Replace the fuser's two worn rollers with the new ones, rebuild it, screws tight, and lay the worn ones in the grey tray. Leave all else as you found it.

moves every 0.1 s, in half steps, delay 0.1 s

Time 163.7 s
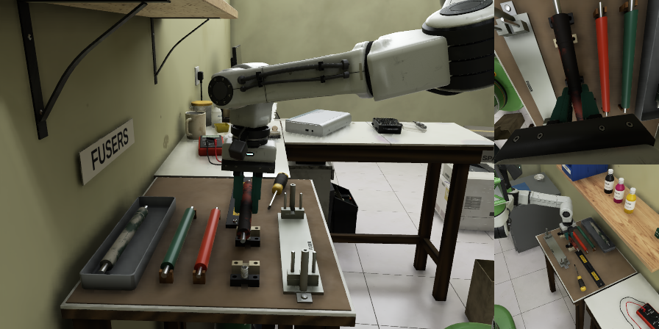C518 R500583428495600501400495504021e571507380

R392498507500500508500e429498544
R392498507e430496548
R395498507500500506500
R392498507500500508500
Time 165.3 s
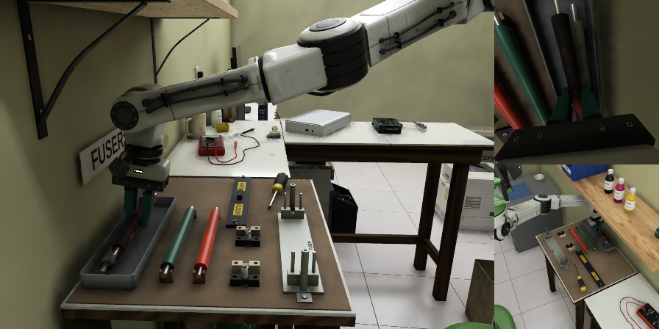C518 R450593431484599501401484504021e536511413

R508530500
R504524499
R503522500500500500510
R503524500500500497506
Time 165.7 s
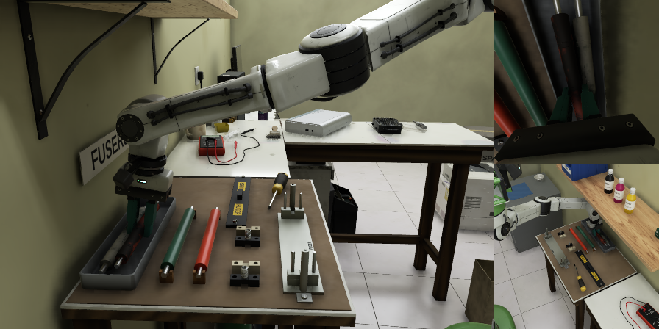C518 R451597431483599501402483504021e537513414

hold
hold
hold
hold
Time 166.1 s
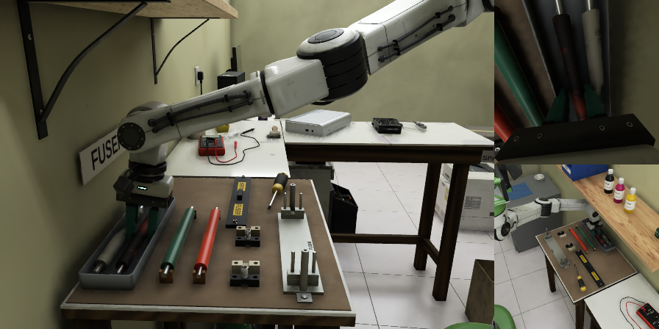C518 R451600431484599501401484505031e537515415

hold
hold
hold
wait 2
R501490499
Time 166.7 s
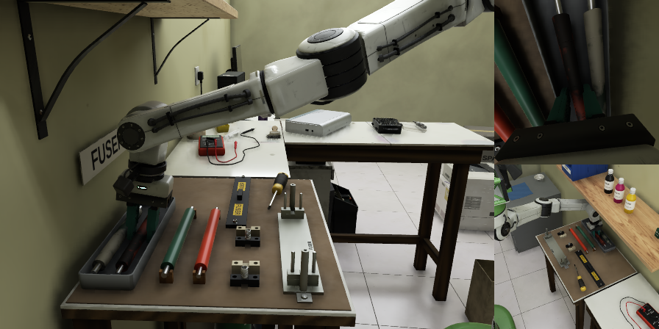C518 R451600431484599501401484504027e537515416

R501480499
R500468500
R503460503500500500509
R517456498500500497500
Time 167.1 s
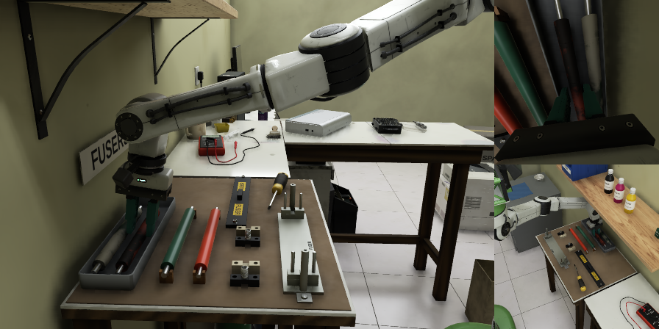C518 R451595431484599501401484504027e537513414

R536460489500500494500
R562476481499500490500e535484446
R583492478499500487500e548492440
R594500475501500486500e555498438
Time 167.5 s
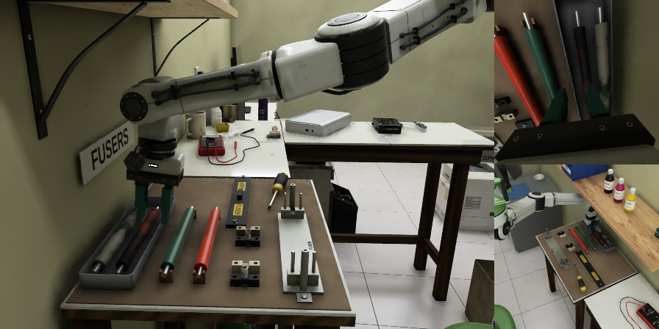C518 R460589428489599500401489505036e542509405

R596502474501500486500e559502443
R587500477500500489500e553500451
R573502482499500490500e542498463
R549508488500502492500
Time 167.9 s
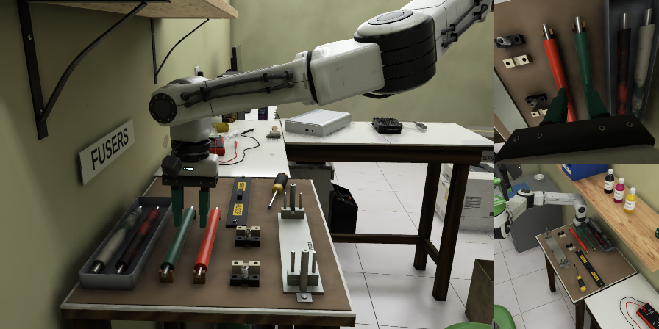C518 R479589423497600500400497504036e553509393

R529514493
R514512498500500497500
hold
hold
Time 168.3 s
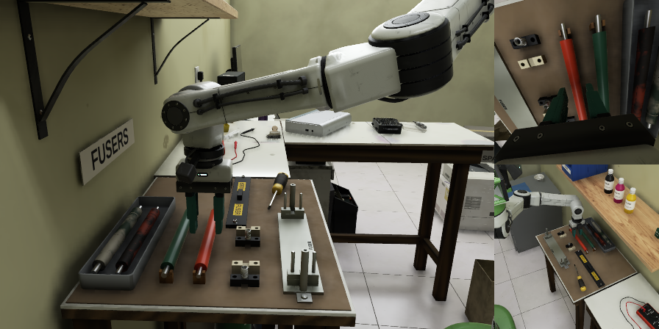C518 R485591422500600500400500505036e557510390

hold
R500518503
R501536504500498500500
R503540503
R501532501500498500464
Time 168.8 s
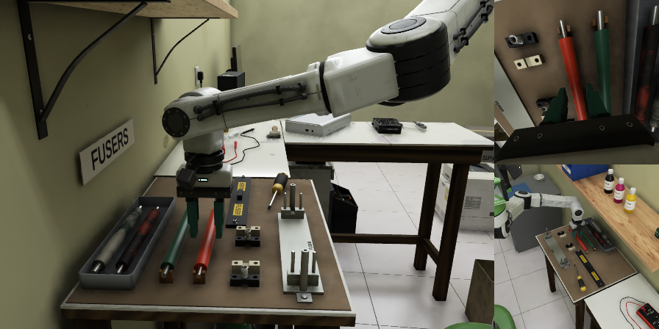C518 R485595422500600500400500504036e557512391

R500520500
hold
R500502500
hold
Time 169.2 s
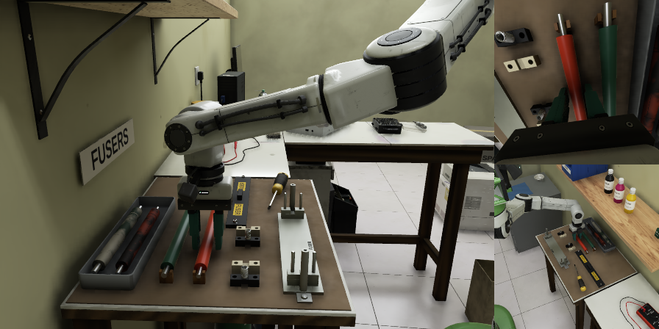C518 R485600422500600500400500503028e557515392

hold
hold
R501498501
R501494501
R500484500
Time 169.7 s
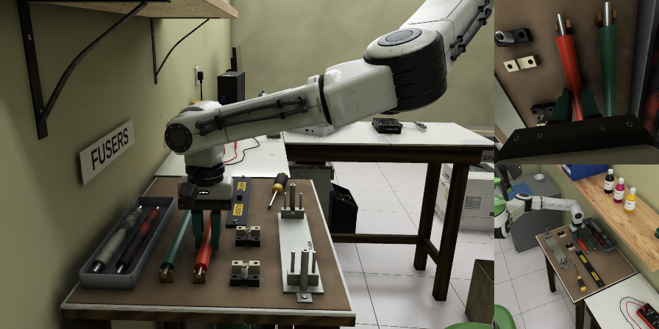C518 R485600423500600500400500504021e557515392

R500468500
R504450499e505470482
R514436498e511462474
R538430497e528460463
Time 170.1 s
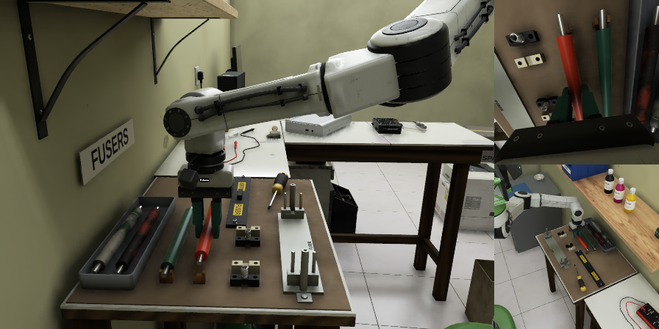C518 R485592422500600500400500504021e558512390

R564434498
R588456498
R603482497501502499500
R608494496e587498458
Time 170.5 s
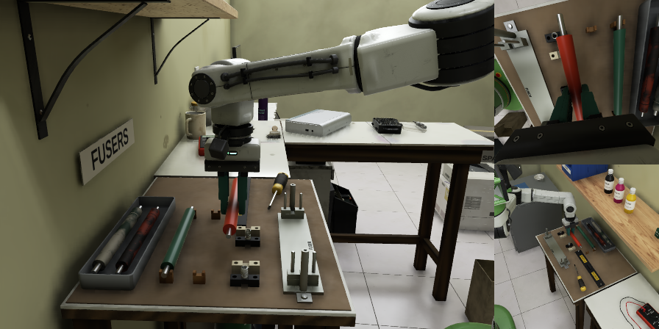C518 R500581422500600500400500504021e567505382

R608498496e584494464
R596500498e575494472
R581502499
R558506498
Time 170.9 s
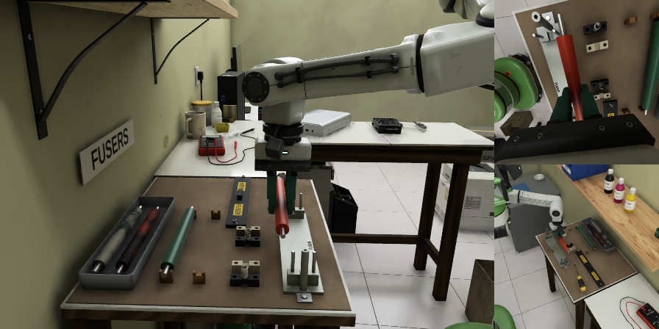C518 R521581421500600500400500504021e584504374

R535510500
R517510501
hold
hold
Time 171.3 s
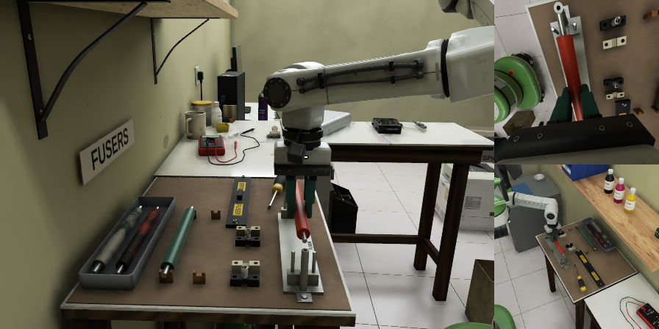C518 R527583421500600500400500504021e591505372

hold
R500512500
R500526500
R500544500
R500552500
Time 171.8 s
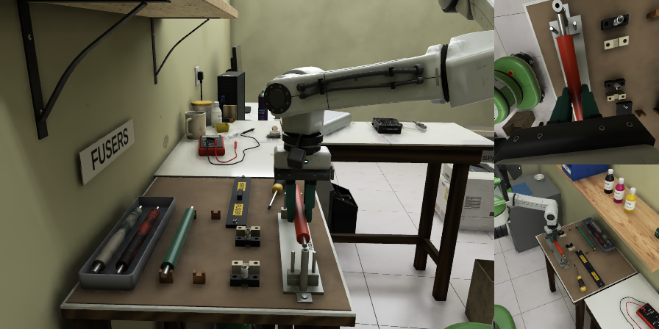C518 R527586421500600500400500504021e591507373

R500550500
R500540500
R500528500
R500520500
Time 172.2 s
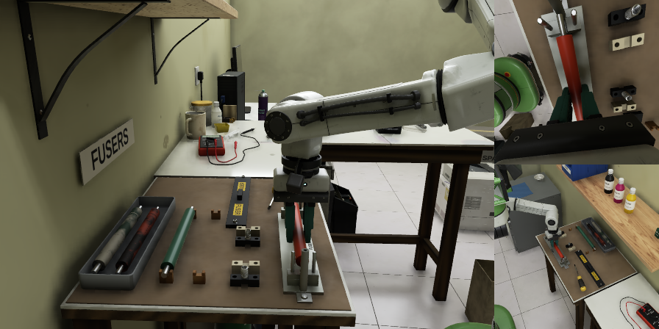C518 R527596421500600500400500504021e591513375

R500510500
hold
hold
hold
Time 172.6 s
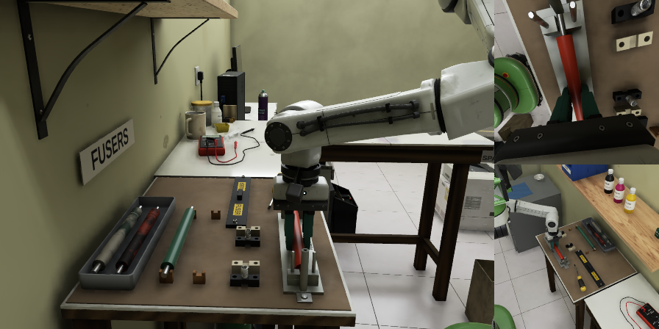C518 R527599421500600500400500504021e591514376

R501498501500500500513
hold
R500498500
hold
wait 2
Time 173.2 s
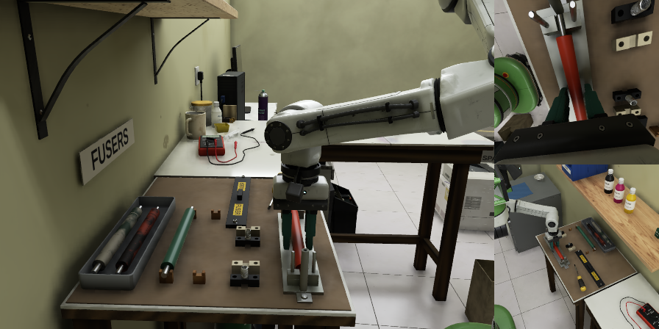C518 R527599421500600500400500504034e591514376

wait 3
R500498500
R500494500
R500490500
R500482500
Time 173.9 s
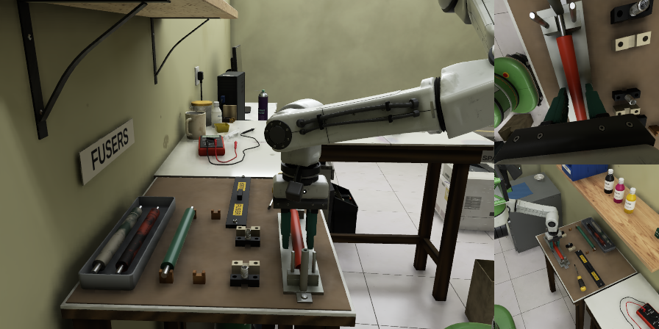C518 R527598421500600500400500504034e591514375

R500472500
R491468508500500500525
R474468522
R449476539
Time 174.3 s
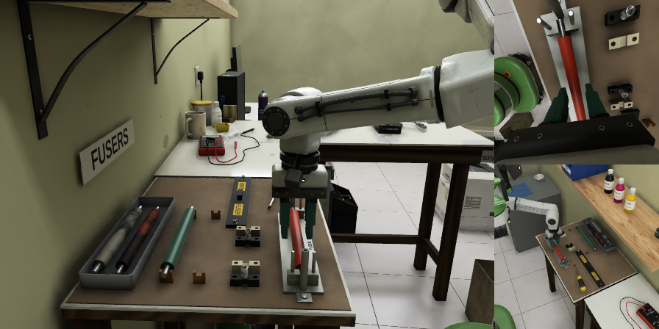C518 R526593422500600500400500504034e591512375

R427488554e415504529
R418498562e405506539
R424500559
R442506546
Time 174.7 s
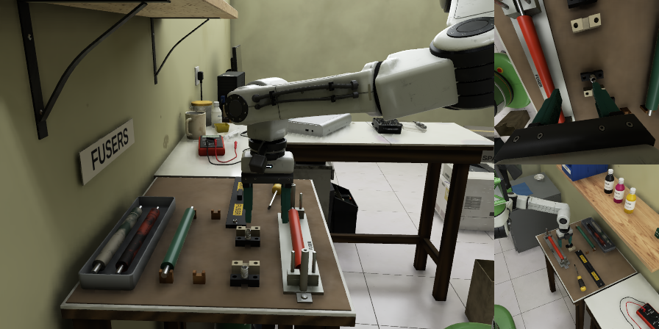C518 R511590433501600500400501504059e575512380

R464516528
R482518513
R493510504
hold
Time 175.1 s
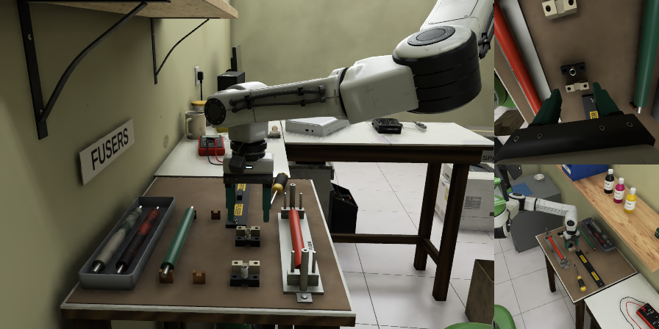C518 R504593438500600500400500504059e565514386

hold
hold
R501516501
R501534501
R501538501
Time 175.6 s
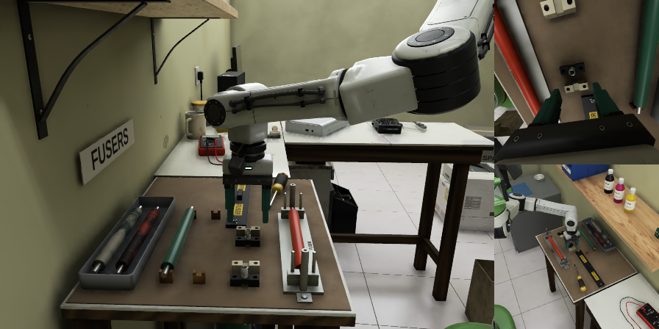C518 R504594438500600500400500504059e565515387

R500530500500500500460
R500518500500500500460
R500508500500500500460
R500502500
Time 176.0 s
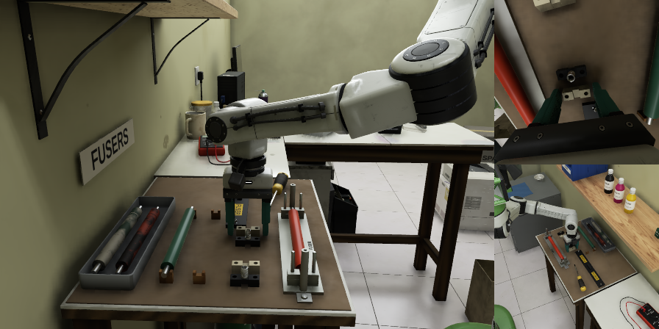C518 R504601439500600500400500504059e565519389

R500500500500500500460
R500500500500500500490
R500500500500500500490
R500498500500500500490
R501496501
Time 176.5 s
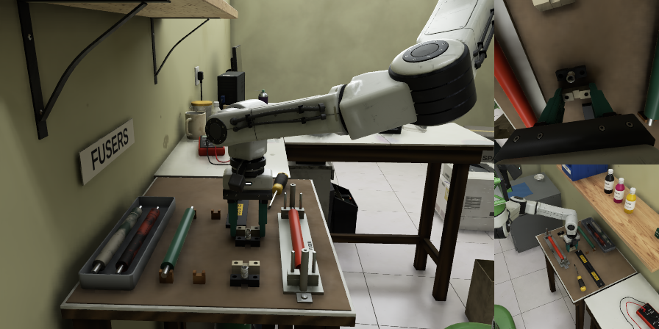C518 R504601438500600500400500504047e565519389

R501488501
R501476499
R501460499
R503444503e498468486
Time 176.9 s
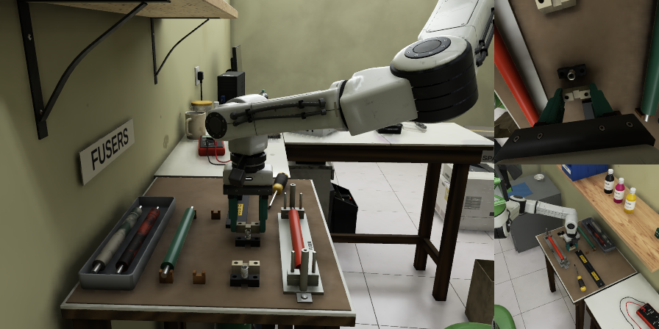C518 R504598438500600500400500504047e565518388

R512428510e498460483
R527422521500500500500e502462482
R548436537
R566458551
